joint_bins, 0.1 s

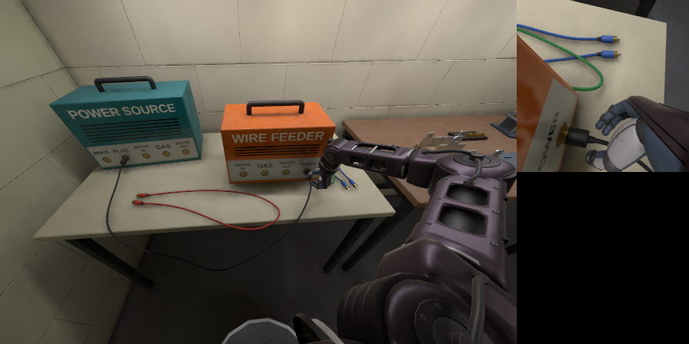R joints 97 82 -116 93 83 -61 157, 455 -455 862, 63 31 -72, -51 -53 -68, 29, tips 13 19 104, 20 61 105, 5 60 105, -9 34 55, -18 34 47. Torso joints 633. Base. Head -28 43. Camera 124 -42 1360, 65 -34 -68, -46 -89 0

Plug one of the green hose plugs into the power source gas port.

128 128 128 128 128 128 128 88 128 128 128 128 128 128 128 128 128 128 128 129 128 128 128 128 128 128 128 128 128
